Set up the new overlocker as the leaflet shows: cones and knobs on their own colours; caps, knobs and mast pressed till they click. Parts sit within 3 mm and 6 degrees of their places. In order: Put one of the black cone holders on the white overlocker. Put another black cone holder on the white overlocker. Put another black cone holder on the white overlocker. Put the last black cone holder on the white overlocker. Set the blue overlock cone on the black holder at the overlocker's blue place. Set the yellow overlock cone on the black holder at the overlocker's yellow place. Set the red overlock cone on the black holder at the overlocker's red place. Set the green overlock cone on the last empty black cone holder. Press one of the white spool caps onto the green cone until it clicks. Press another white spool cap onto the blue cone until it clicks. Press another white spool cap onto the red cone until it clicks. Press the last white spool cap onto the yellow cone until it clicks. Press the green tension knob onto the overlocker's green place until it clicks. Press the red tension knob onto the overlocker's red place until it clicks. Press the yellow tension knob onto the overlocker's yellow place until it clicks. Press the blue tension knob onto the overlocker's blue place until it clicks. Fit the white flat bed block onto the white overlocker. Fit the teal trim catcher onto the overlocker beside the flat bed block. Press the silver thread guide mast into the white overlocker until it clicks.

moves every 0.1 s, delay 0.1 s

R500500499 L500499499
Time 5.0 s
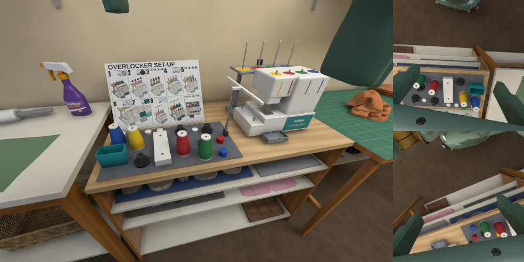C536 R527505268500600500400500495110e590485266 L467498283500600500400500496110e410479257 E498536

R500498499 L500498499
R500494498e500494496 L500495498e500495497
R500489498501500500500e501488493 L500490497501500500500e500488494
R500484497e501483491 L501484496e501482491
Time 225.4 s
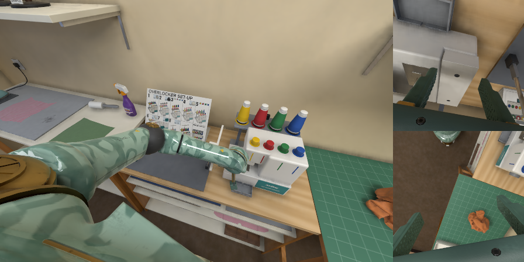C544 R604522257500600500473500596110e613496191 L537653348515589544405501531063e461582326 E530545

L494460495e491482512
L492455492e490479513
L490450491e489478513
L491447494e491476512
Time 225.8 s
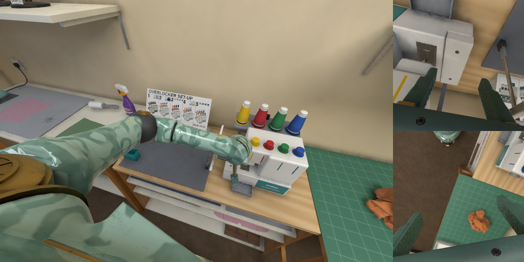C544 R604522257500600500473500596110e613496191 L535635345516588544405501531063e456575331 E530545

L490448498e492475511
L479457503499499501500e480475511
L465470508
L454486511499500501500
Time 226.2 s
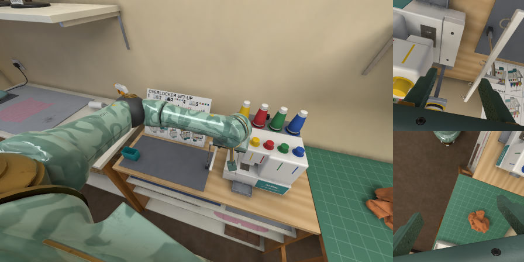C544 R604522257500600500473500596110e613496192 L527615345515589544405501531063e449564336 E530545

L449500512498500501500
L447506513498499501500
L447507513498499501500
L447508512
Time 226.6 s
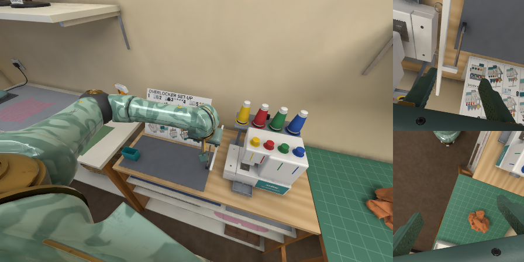C544 R604522257500600500473500596110e613496191 L505614351515590542405501531063e428561335 E530545

L448509513499500501500
L448509513498500501500
L448509513498500501500
L449510513
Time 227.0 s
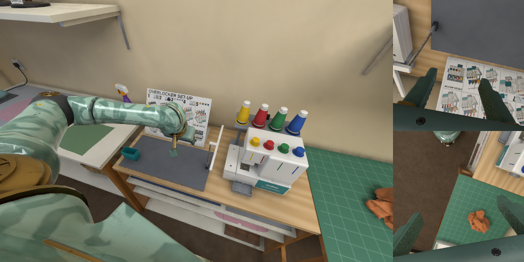C544 R604522257500600500473500596110e613496191 L482618357514591540405501531063e406558328 E530545

L449511514499499501500
L449512514498499501500
L450513514498500501500
L450514515
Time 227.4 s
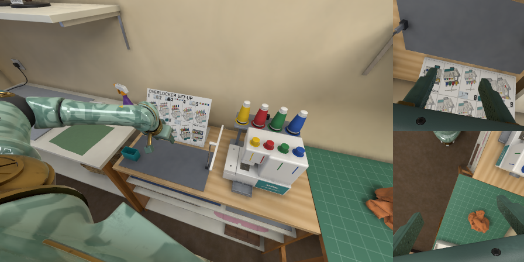C544 R604522257500600500473500596110e613496191 L460624363512592538405500530063e390552317 E530545

L450514516499500500500
L450515515498499501500
L451516515
L451516516499500501500
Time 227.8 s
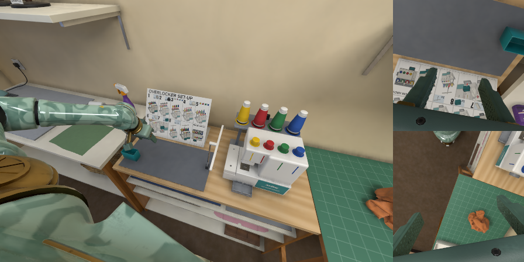C544 R604522257500600500473500596110e613496191 L438630370511593536405500530063e382547309 E530545

L451517516498500500500
L452519515498500501500
L454522515499500501500
L459528514499500501500
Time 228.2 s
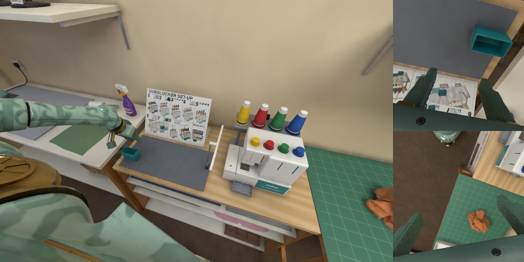C544 R604522257500600500473500596110e613496191 L416639377511594533405500530063e380546307 E530545

L465533512
L477533507
L489528503
L496516500
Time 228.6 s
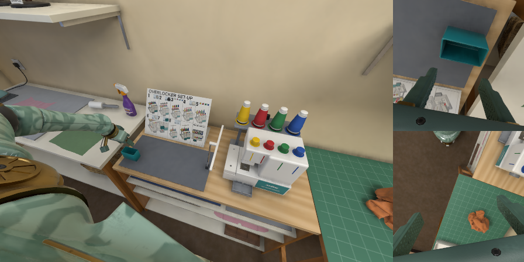C544 R604522257500600500473500596110e613496191 L403653382510594533405500530063e384552310 E530545

L499505499
hold
L501500500
L501500500500500500540
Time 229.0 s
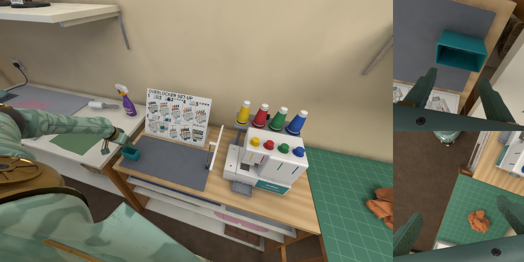C544 R604522257500600500473500596110e613496192 L403655382510594533405500530063e385555311 E530545

L500500500500500500540
L500499500500500500532
hold
L500501500
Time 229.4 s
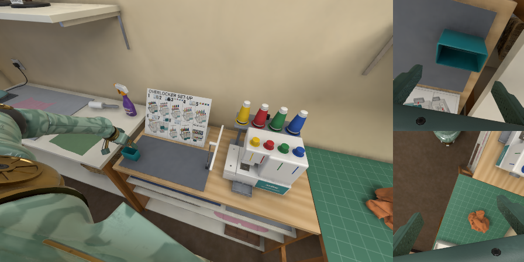C544 R604522257500600500473500596110e613496191 L403655382510594533405500530104e385555311 E530545

L500511499e506504506
L500522499
L501524500
L500524499
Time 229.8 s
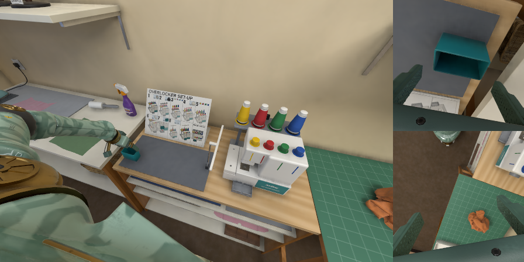C544 R604522257500600500473500596110e613496191 L403662382510594533405500530104e388557313 E530545

L500521499500499500500
L500517500
L499510500
hold
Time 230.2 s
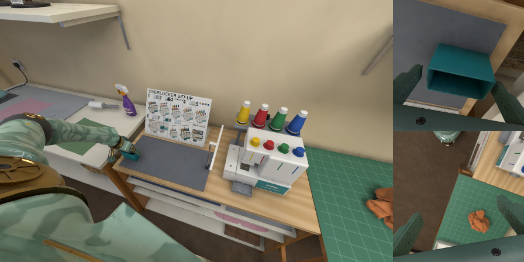C544 R604522257500600500473500596110e613496191 L403670382510594533404500529104e392565315 E530545

hold
hold
L500499500500500500460
L500499500500500500460
L500500500500500500460
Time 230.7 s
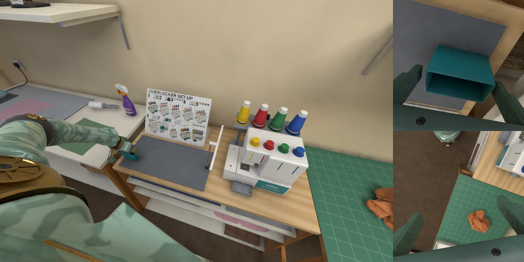C544 R604522257500600500473500596110e613496191 L403671382510594533404500529102e393565315 E530545

L500500500500500500490
L502492498500500500490
L506478496500500500490
L515471489
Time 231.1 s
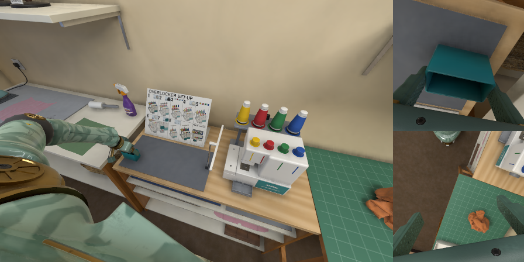C544 R604522257500600500473500596110e613496191 L403669381510594533404500529084e392564315 E530545

L529473479
L540480473
L544487471
L545492471
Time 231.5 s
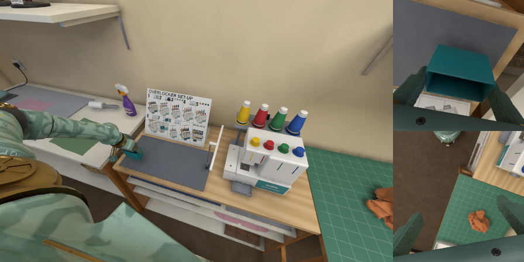C544 R604522257501600500473500596110e613496192 L415658374510594533404500529084e386554312 E530545

L546496470
L546498470500501500500
L546499470
L546500471
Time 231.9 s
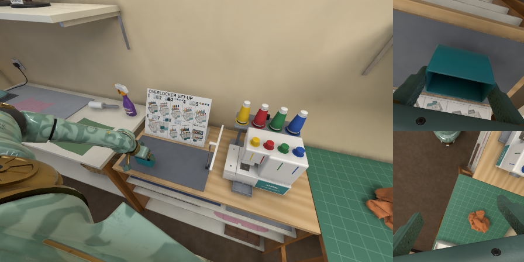C544 R604522257501600500473500596110e613496192 L435656361510594533405500530084e386555312 E530545

L546501471
L545501471e518517512
L545501471
L545501471
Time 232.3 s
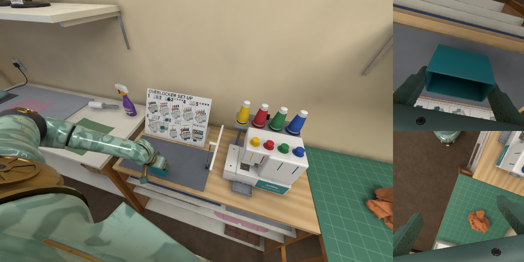C544 R604522257501600500473500596110e613496191 L455656348510594533405500530084e392562316 E530545

L545502469
L544502469
L543502469500501499500e534525508
L544501469
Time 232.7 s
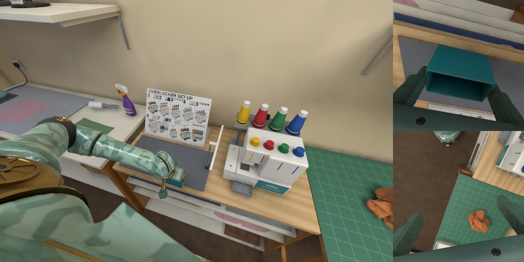C544 R604522257501600500473500596110e613496191 L474657334510594533405500530084e404573320 E530545

L545500470
L547500473
L549499477e548522501
L550498483
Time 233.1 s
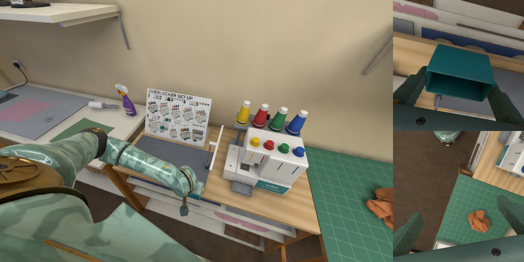C544 R604522257501600500473500596110e613496191 L494658322511594533405500530084e422585322 E530545

L552496490
L552495498
L552494506
L551494513e546496499
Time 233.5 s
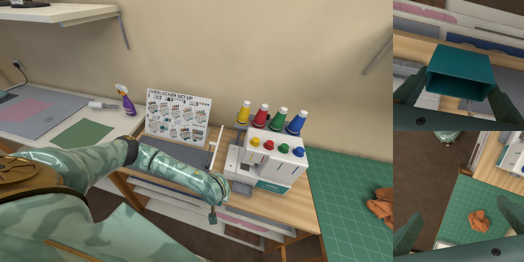C544 R604522257501600500473500596110e613496191 L517657317510594532405500530084e444591321 E530545

L550495519e545492499
L547498522
L543501523
L535505521501501499500
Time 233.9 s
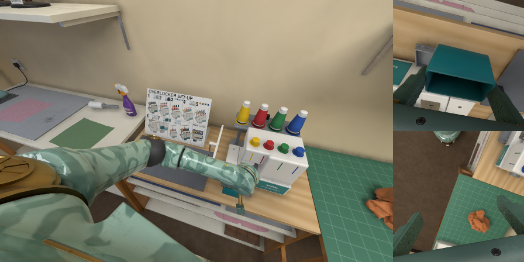C544 R604522257501600500473500596110e613496191 L539655324510594532405500530084e464589320 E530545

L526509517
L517512512
L510515509
L505514506
